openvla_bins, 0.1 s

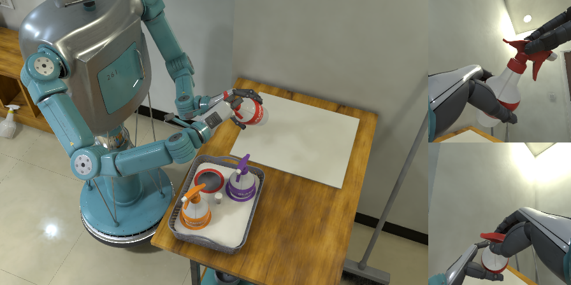R 40 -117 1362, 30 -35 88, 76 -47 -45, 22, tips 16 29 123, 21 61 125, 4 70 125. L 113 -93 1452, 80 56 -22, -52 82 23, 80, tips 15 1 126, 20 -98 126, 4 -90 127. Base. Camera 2151, 0 -64 -77

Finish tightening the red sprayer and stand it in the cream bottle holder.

128 128 128 128 128 128 0 128 129 128 128 127 128 128 127 128 128 128 128 128 128 128 173 128 128 128 128 128 128 128 128 128 128 128 128
